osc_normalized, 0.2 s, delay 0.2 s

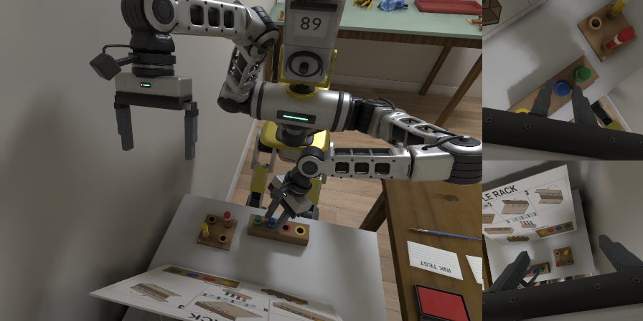R 501 -210 384, 43 5 -90, 4 -100 -3, 110. L 395 -2 63, 30 -30 -91, -70 -71 0, 31. Base. Camera 769 26 689, -66 -21 -72, -28 96 -2

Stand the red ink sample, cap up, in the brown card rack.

[0.000, 0.000, 0.000, 0.000, 0.000, 0.000, -1.00, 0.028, -0.187, 0.075, 0.000, 0.000, 0.000, 0.33, 0.000, 0.000, 0.000]
